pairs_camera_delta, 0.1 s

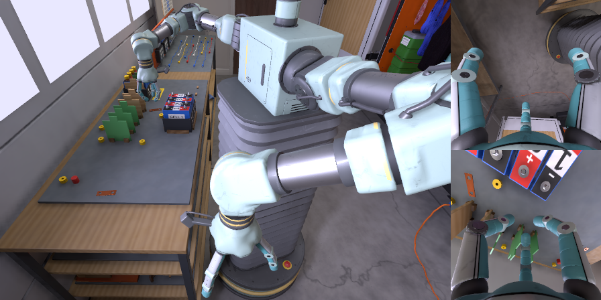R -350 -251 1145, -3 77 64, -1 64 -77, 35, tips 0 -30 147, 20 12 147, -20 11 146. L 18 226 504, -1 77 64, -34 -60 72, 142, tips 0 82 147, 71 -41 147, -71 -41 147. Base. Camera 729, 1 -77 -64

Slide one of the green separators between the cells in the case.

R: position x=-25 y=+12 z=-14 rotation rx=+0.0 ry=-0.1 rz=-0.1 grip=-29 thumb thumb_x=+0 thumb_y=+16 thumb_z=-7 index index_x=-22 index_y=-13 index_z=-13 middle middle_x=+22 middle_y=-12 middle_z=-12 | L: position x=+0 y=+0 z=+0 rotation rx=-0.1 ry=+0.0 rz=+0.0 | base forward=+0 left=+0 turn_left=+0.0
